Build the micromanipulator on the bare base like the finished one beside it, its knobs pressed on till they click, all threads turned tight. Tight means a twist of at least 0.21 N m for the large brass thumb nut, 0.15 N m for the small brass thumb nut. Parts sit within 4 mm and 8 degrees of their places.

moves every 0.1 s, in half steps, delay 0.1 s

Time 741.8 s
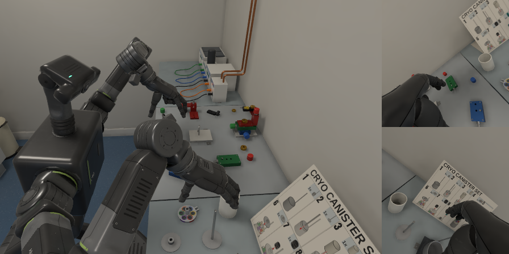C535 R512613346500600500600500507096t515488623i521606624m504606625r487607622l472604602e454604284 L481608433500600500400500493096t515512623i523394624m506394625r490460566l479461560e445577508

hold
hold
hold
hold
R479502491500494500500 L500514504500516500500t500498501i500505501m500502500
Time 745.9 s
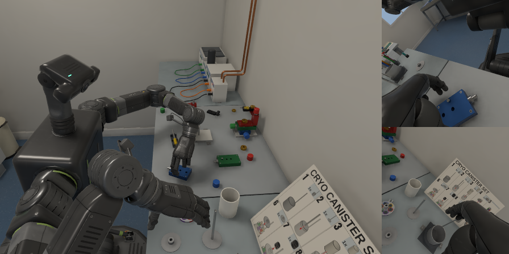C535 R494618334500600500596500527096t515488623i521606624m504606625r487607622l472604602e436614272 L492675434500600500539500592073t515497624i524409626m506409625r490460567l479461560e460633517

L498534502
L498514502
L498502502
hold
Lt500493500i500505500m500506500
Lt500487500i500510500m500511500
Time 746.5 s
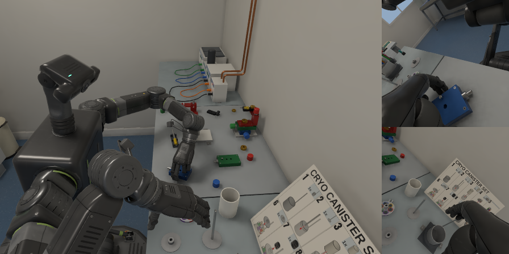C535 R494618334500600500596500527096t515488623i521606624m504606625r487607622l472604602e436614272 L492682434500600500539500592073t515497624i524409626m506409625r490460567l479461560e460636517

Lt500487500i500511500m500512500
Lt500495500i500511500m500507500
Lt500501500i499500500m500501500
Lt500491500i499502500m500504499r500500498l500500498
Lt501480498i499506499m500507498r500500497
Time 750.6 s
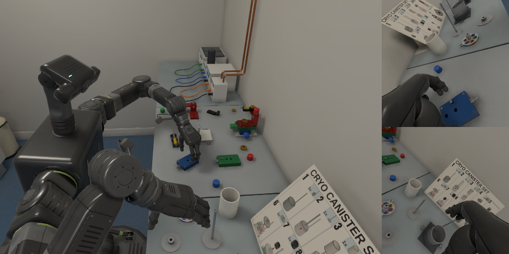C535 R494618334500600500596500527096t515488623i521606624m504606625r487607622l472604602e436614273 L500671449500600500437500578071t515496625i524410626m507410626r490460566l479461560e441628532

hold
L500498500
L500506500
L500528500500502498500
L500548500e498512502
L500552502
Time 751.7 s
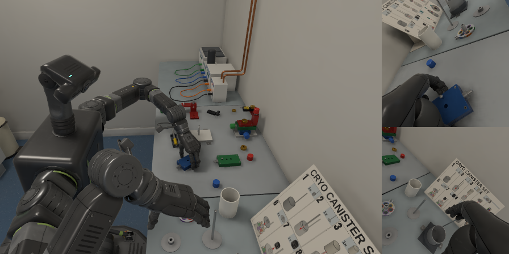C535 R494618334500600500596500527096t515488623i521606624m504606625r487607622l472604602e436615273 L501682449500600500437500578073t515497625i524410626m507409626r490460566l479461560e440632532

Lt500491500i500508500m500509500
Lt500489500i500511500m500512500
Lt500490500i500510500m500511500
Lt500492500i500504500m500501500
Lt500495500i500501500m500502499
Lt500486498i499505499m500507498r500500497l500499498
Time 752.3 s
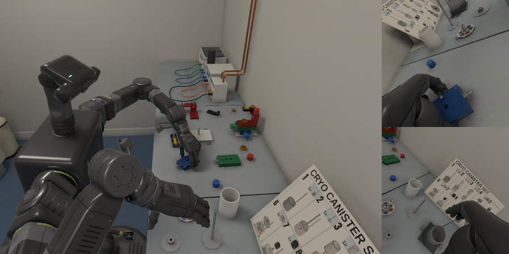C535 R494618334500600500596500527096t515488623i521606624m504606625r487607622l472604602e436615273 L501682449500600500437500578055t515489625i524419626m507419626r490460566l479461560e440631532

Lt501478497i499510499m499512497l501500497
Lt501478496r500500497l501500497
L500498500t502476496i499513498m499514497r500500497l501499497
Lm500514497r500500497l501500497
Lr500500497l500500498
Lt501476496r500500497l500500498
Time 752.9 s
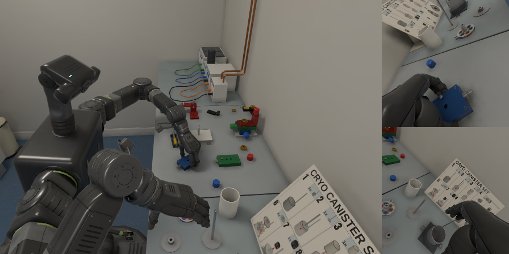C535 R494618334500600500596500527096t515488623i521606624m504606625r487607622l472604602e436615273 L501682449500600500437500578053t515487625i524420625m506420625r490460561l479461555e440632532

hold
L500474502500492500500r500499498l500499498
L499444506500482500500
L508418533500466500500
L518410569500452500500r500499498l500499499
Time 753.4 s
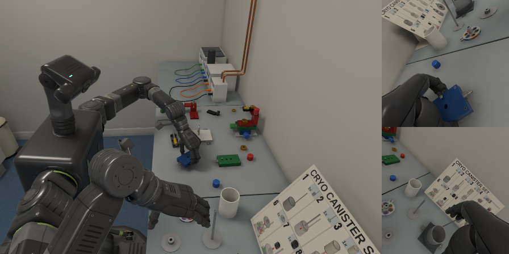C535 R494618334500600500596500527096t515488623i521606624m504606625r487607622l472604602e436615273 L501675450500600500431500573053t515488625i524420625m507420625r490459558l479460552e440630532

L528422602500442500500
L532440621500438500500e445476524
L535458631500438500500r499498499l500499499
L537464631500440500500
L536472625500444500500
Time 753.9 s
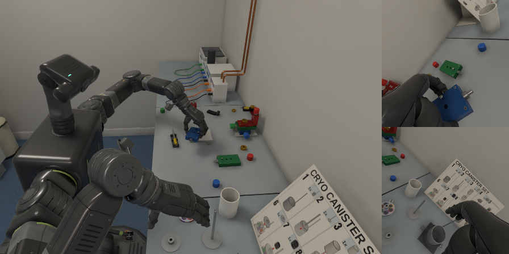C535 R494618334500600500596500527096t515488623i521606624m504606625r487607622l472604602e436614273 L509660478500600500405500530053t515488625i524420625m507420625r490457556l478458551e429624537

L532478608500450500500
L524496583500458498500
L514518552502470498500
L505524525502482500500
L501512508
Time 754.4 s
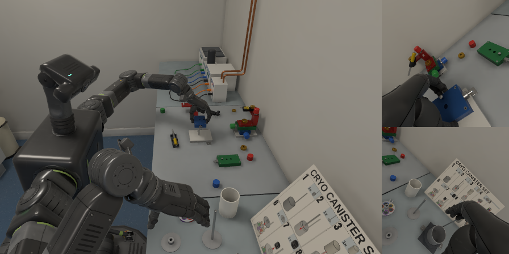C535 R494618334500600500596500527096t515488623i521606624m504606625r487607622l472604602e436614273 L515660500500600500400500494053t515488625i524420625m507420625r490457556l478458551e424624539

hold
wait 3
L498496498
L498496496
hold
hold
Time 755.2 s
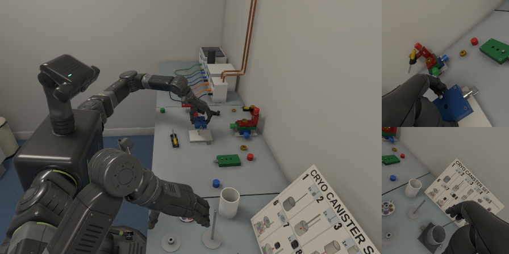C535 R494618334500600500596500527096t515488623i521606624m504606625r487607622l472604602e436614273 L515661500500600500400500492053t515488625i524420625m507420625r490457556l478458551e424625539

hold
L498500500
L496504502502502500500
L496508502
L498506502
L498506500
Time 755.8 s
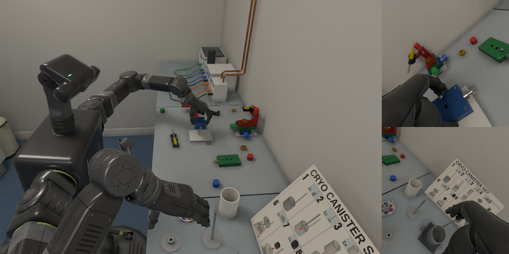C535 R494618334500600500596500527096t515488623i521606624m504606625r487607622l472604602e436614273 L515662500500600501400500493053t515488625i524420625m507420625r490457556l478458551e424625539

L498506500
hold
hold
hold
L498514500
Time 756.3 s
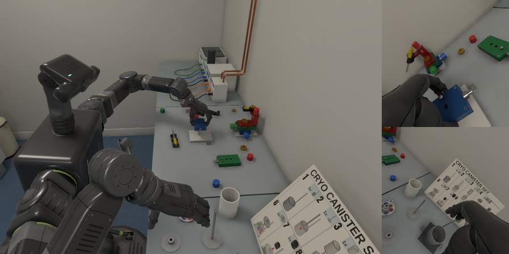C535 R494618334500600500596500527096t515488623i521606624m504606625r487607622l472604602e436614273 L515664500500600501400500493053t515488625i524420625m507420625r490457556l478458551e424626539

L498532500
L498548500
L500548498
L500536498500500500500
L498522498
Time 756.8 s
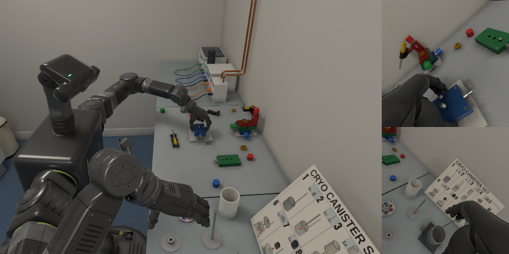C535 R494618334500600500596500527096t515488623i521606624m504606625r487607622l472604602e436614273 L515674500500600501400500493053t515488625i524420625m507420625r490457556l478458551e423628539

L498518500
L498520500e500498500
L500512500
hold
hold
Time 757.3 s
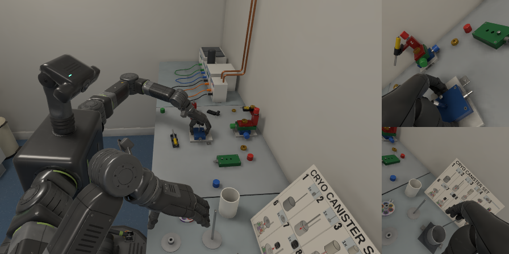C535 R494618334500600500596500527096t515488623i521606624m504606625r487607622l472604602e436614273 L515678500500600501400500493053t515488625i524420625m507421625r490457556l478458551e423628539

hold
L500500500t500481497i500508499m500509498
Lt500494500i500503500m500503500
Lt500501500i500499500m500499500
Lt500501500i500498500m500499500
Lt500501500i500498500m500498500
Lt500501500i500497500m500497500
Lt500504500i500495500m500493500r500501501l500501501
Lt500505500i500494500m500491500r500501502
Lt500503500m500492500r500502506l501502505
Lm500494500r500501504l501501504
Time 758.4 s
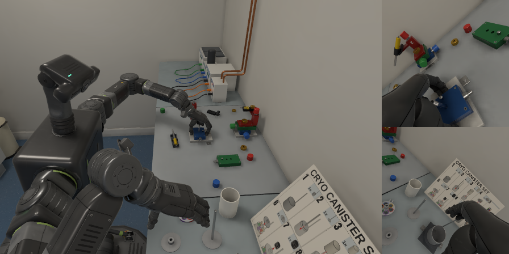C535 R494618334500600500596500527096t515488623i521606624m504606625r487607622l472604602e436614273 L515678500500600501400500493066t515494625i524414625m507413625r490458557l478459551e423628539

Lr500501506l501501506
Lm499499500r500501505
Ll500501504
Lm499501500r500500502
Lm500502500r500500501
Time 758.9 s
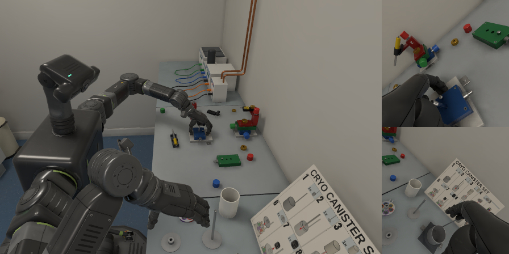C535 R494618334500600500596500527096t515488623i521606624m504606625r487607622l472604602e436614273 L515678500500600501400500493070t515495625i524412625m506408625r490460565l478461559e423628539

hold
Lm500502500l501500500
Lm500502500
Lm500502500
Lm500502500
Lm501502500
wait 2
L498470500
L498440500
L500424500
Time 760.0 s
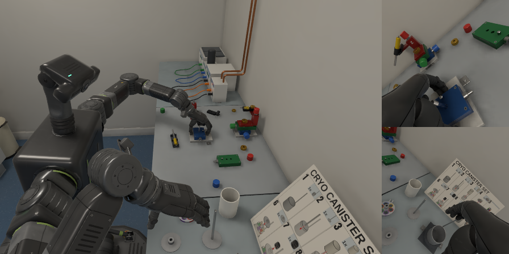C535 R494618334500600500596500527096t515488623i521606624m504606625r487607622l472604602e436614273 L515677500500600501400500493068t515495625i524412625m507412625r490460566l479461560e423628539

L500432500m500499500
L498456500
L498482500
hold
L500498500
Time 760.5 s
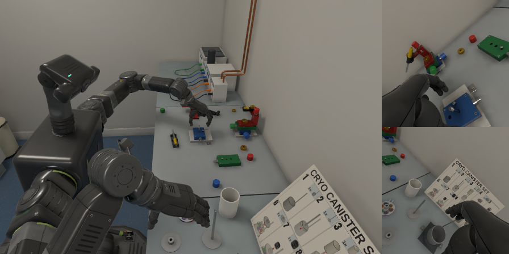C535 R494618334500600500596500527096t515488623i521606624m504606625r487607622l472604602e436614273 L515664500500600501400500493069t515495625i524412625m507412625r490460566l479461560e424625539

hold
R498494500 L498492500
R496480500e510496503 L498478500e500498498
R494460499500500498500e515486506 L498460500e500492496
R494446499e517474508 L498446500500500498500e501484494
R496444500e517468510 L496444500e503480492
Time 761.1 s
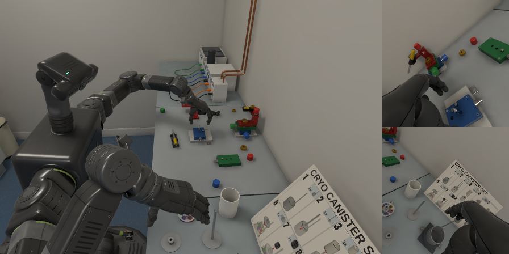C535 R494614334500600500596500527096t515488623i521606624m504606625r487607622l472604602e438613273 L515660500500600501400500493069t515495625i524412625m507412625r490460566l479461560e424625539

R498450500e515468510 L498450500e503480492
R500454500e509466507 L500454500e503476492
R502458500e507466507 L500458500e503476492
R502462500e507470507 L500462500e503478492
R500462500e509472507 L500464500e503482490
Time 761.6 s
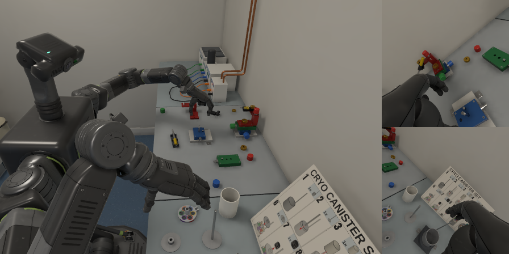C535 R493601334501600501596499527096t515488623i521606624m504606625r487607622l472604602e441605275 L515647500500600501400501493069t515495625i524412625m507412625r490460566l479461560e424619537

R502468500e504472504 L500470500500500502500e503484490
R502482500500500502500e504482504 L500482500e503496490
Re504496502 Le505506493
L500500500
hold
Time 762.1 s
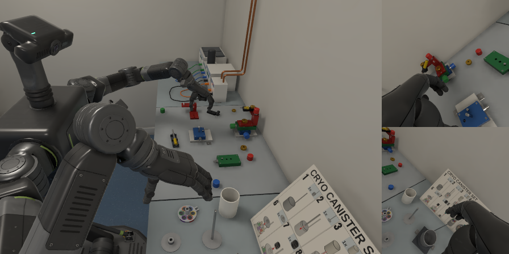C535 R494596334500600500596500527096t515488623i521606624m504606625r487607622l472604602e442600277 L515642500499600501400499493069t515495625i524412625m507412625r490460566l479461560e425617535

hold
hold
L510506483502514500500t500502500i500497500m499497500
L522516464504532500500
L535524444504548498500m500498500
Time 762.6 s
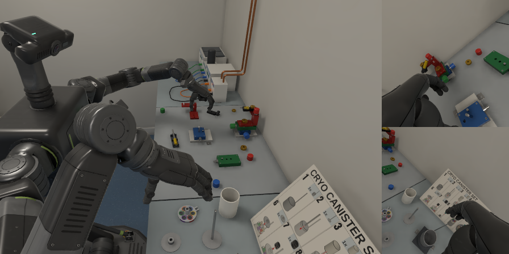C535 R494596334500600500596500527096t515488623i521606624m504606625r487607622l472604602e442600277 L516642499499600501400500495070t515495625i524411625m507411625r490460566l479461560e426618534

L542528434506556499500
L545532429506562497500
L547532429506564497500
L545532429507562495500
L545530429505562495500
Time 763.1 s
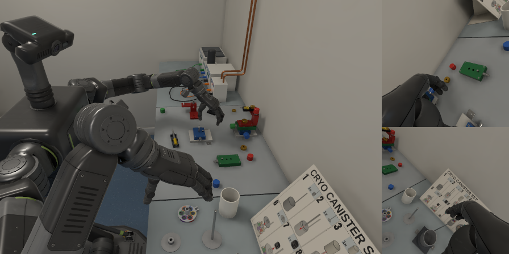C535 R494596334500600500596500527096t515488623i521606624m504606625r487607622l472604602e442600277 L526650483502600506410499543073t515497625i524409625m507409625r490460566l479461560e438623527

L544532431505562495500
L544532433505562495500
L544532431505564493500
L542532432503562492500
L542536434503562492500
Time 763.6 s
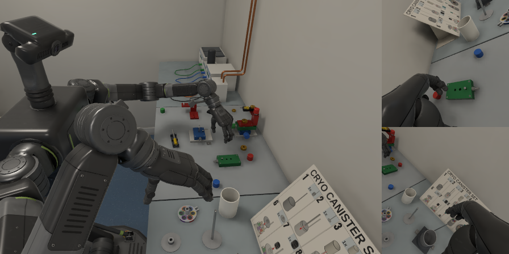C535 R494596334500600500596500527096t515488623i521606624m504606625r487607622l472604602e442600277 L538658465510599507445499583073t515497625i524409625m507409625r490460566l479461560e453627512

L537540440503560492500
L525542459501548492500
L512542479501534494500
L502528496
L500510500500506498500
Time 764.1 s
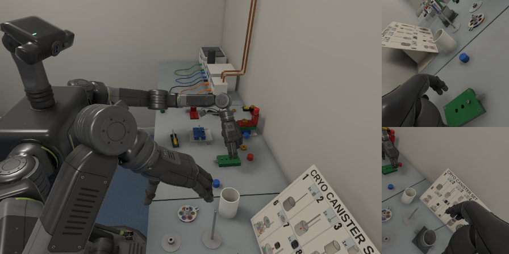C535 R494596334500600500596500527096t515488623i521606624m504606625r487607622l472604602e442600277 L547669452517599502487500599073t515497625i524409625m507409625r490460566l479461560e465628495

hold
hold
hold
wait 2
L498496504
hold
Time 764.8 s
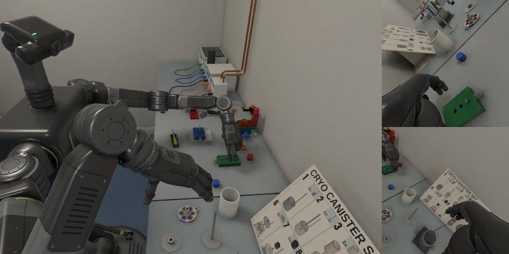C535 R494596334500600500596500527096t515488623i521606624m504606625r487607622l472604602e442600277 L547671452518598502489500599073t515497625i524409625m507409625r490460566l479461560e465629493

L498496504
hold
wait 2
L498524500
L498548500
L496558500
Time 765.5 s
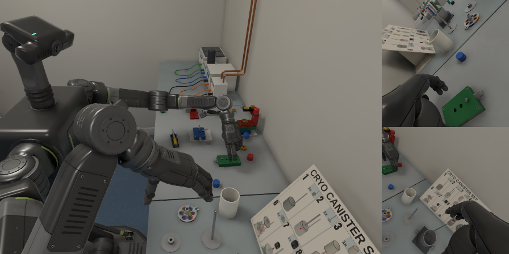C535 R494596334500600500596500527096t515488623i521606624m504606625r487607622l472604602e442600277 L547672452518598502489500599073t515497625i524409625m507409625r490460566l479461560e465629493

L498542502500500500500
L498524502
hold
hold
Lt500498500i500503500m500503500
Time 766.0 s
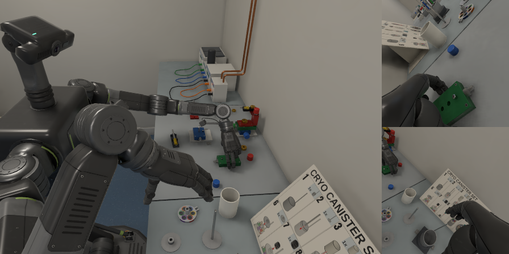C535 R494596334500600500596500527096t515488623i521606624m504606625r487607622l472604602e442600277 L547681452517598502489500599073t515497625i524409625m507409625r490460566l479461560e464633491

Lt500493500i500509500m500509500
L498498502t500489500i500512500m500512500
Lt500489500i500512500m500512500
Lt500491500i500501500m500501500
Lt500494500i499502500m500502500r500500499l500500499
Lt501485498i499506499m500506498r500500497l500500497
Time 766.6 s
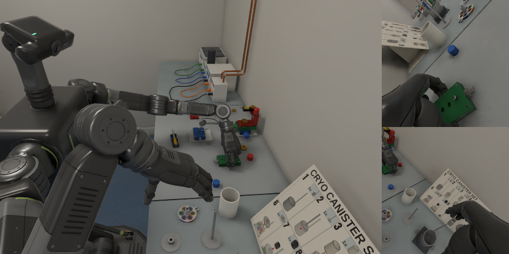C535 R494596334500600500596500527096t515488623i521606624m504606625r487607622l472604602e442600277 L547681452517598502489500599055t515489625i524420626m507419626r490460566l479461560e464633491

Lt501479496i499512498m499511497l501500497
Li499511499r500500497
Lt502477496i499514498m499514497r500500497l501499497
hold
Lr500500497l500500498
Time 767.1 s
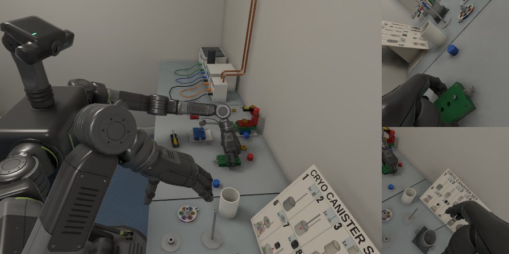C535 R494596334500600500596500527096t515488623i521606624m504606625r487607622l472604602e442600277 L547681452517598502489500599053t515488624i523420625m506420625r490460561l479461555e464633491

Lt501476496m500512498r500499497l500500498
hold
L498482502
L496456504r500499498l500499498e504478515
L488428519
L471414543
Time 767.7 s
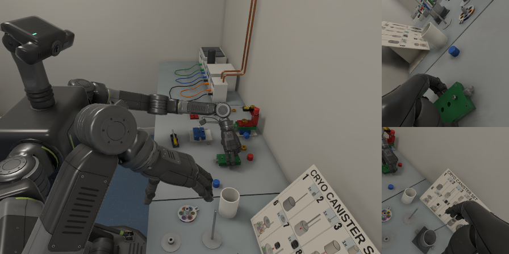C535 R494596334500600500596500527096t515488623i521606624m504606625r487607622l472604602e442600277 L547678452517598502489500599053t515488624i524420625m506420625r490459558l479460552e464632492

L456420569500502500500r499499499l500499499
L443438590
L436456601
L433466605
L433470605
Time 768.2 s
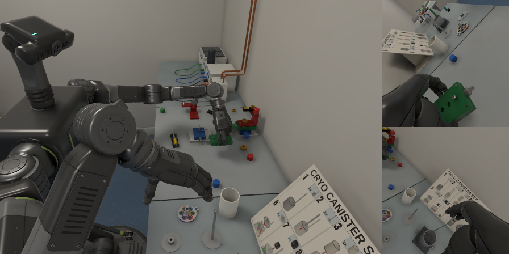C535 R494596334500600500596500527096t515488623i521606624m504606625r487607622l472604602e442600277 L536662469518598502490499600053t515488624i524420625m506420625r490458556l478459551e455627510

L431474605500502502500e436484565
L436476597e439482557
L444482584e444484546
L458498564
L473516541500502500500
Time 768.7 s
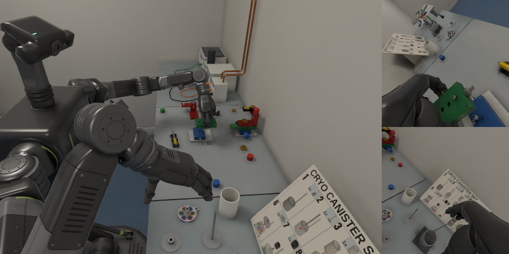C535 R494596334500600500596500527096t515488623i521606624m504606625r487607622l472604602e442600277 L520656494517599502491500600053t515488624i524420625m506420625r490458556l478459551e439625525

L486526520
hold
L498500500
hold
hold
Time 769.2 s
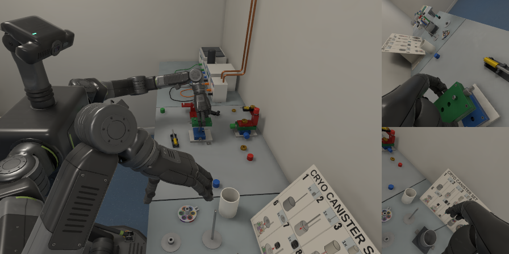C535 R494596334500600500596500527096t515488623i521606624m504606625r487607622l472604602e442600277 L517660500517599501492500600053t515488624i524420625m506420625r490458556l478459551e435625528

hold
hold
L496496498
L496496496
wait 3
L498500500500500498500
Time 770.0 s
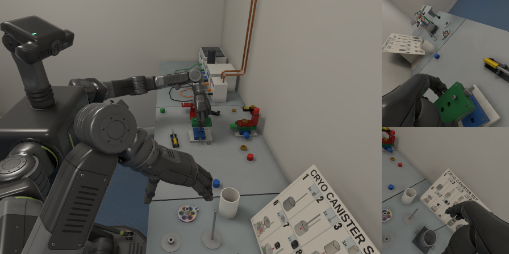C535 R494596334500600500596500527096t515488623i521606624m504606625r487607622l472604602e442600277 L517660500517599501492500600053t515488624i524420625m506420625r490458556l478459551e435625528

L500504500500500496500
L498508500
L498506500
L498506500
L498504498
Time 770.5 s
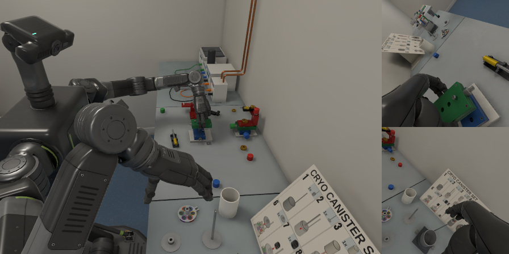C535 R494596334500600500596500527096t515488623i521606624m504606625r487607622l472604602e442600277 L517662500519598502492500600053t515488624i524420625m506420625r490458556l478459551e434626528

hold
L498498500
hold
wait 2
L498514498
L498530498
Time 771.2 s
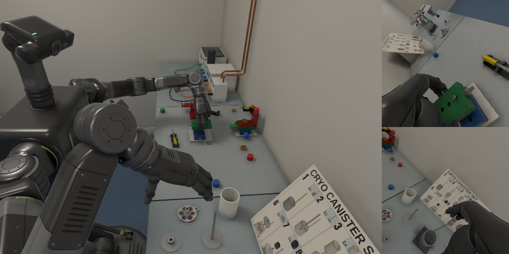C535 R494596334500600500596500527096t515488623i521606624m504606625r487607622l472604602e442600277 L517664500519598502492500600053t515488624i524420625m506420625r490458556l478459551e434627528

L498534500
L498526500
L498520500
L498518500500498500500
L498510500
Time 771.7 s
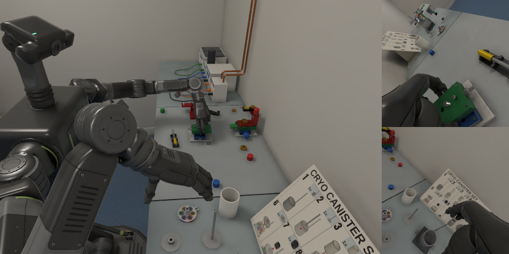C535 R494596334500600500596500527096t515488623i521606624m504606625r487607622l472604602e442600277 L517671500519598502492500600053t515488624i524420625m506420625r490458556l478459551e434630527

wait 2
L498498500t500482498i500509499m500510498r500499500
Lt500494500i500503500m500503500r500499500
Lt500501500i500499500m500499500r500501500
Lt500501500m500499500r500501500
Lt500501500i500498500m500498500
Lt500502500i500498500m500498500
Lt500505500i500494500m500494500r500500501l500501501
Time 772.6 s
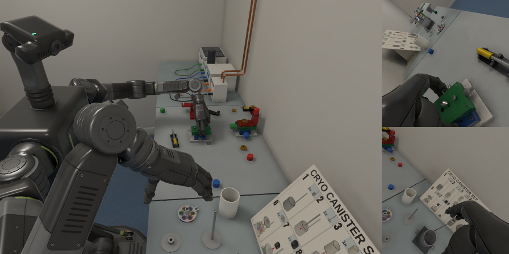C535 R494596334500600500596500527096t515488623i521606624m504606625r487607622l472604602e442600277 L517673500519598502491500600058t515491625i524418625m507418626r490458556l478459551e433630527

Li500494500m500494500r500502503l500501503
Lr500501506
Lt500501500l501501506
Lr500500503l501500504
Lr500500502l500500503
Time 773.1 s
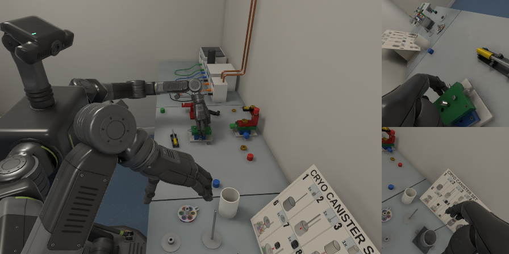C535 R494596334500600500596500527096t515488623i521606624m504606625r487607622l472604602e442600277 L517673500519598502491500600068t515495625i524412625m507412626r490459561l478460555e433630527

Lr500500502l500500502
Lr500500502
Lr500500502
Lr500500502l501500501
L496480498500496502500t500495500i500506500m500506500l501501501
L492450497499490506500t500489500i500512500m500511500
L497428475497476512500t500489500i500511500m500511500
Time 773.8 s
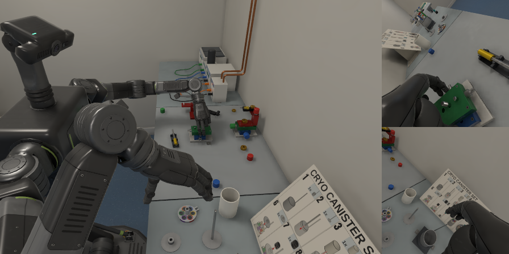C535 R494596334500600500596500527096t515488623i521606624m504606625r487607622l472604602e442600277 L517671499517598502489500599062t515493625i524416625m507415626r490460566l479461559e433630527

L507428436493458523500t500491500i500505500m500506500
L518448397490448531500t500497500i500502500m500503500e536486482
L525476374488442533500t500502500
L527498370484442530500t500496499i500504500m500504499r500500499
L526508368481440528500t500498500i500501500m500500499r500501500
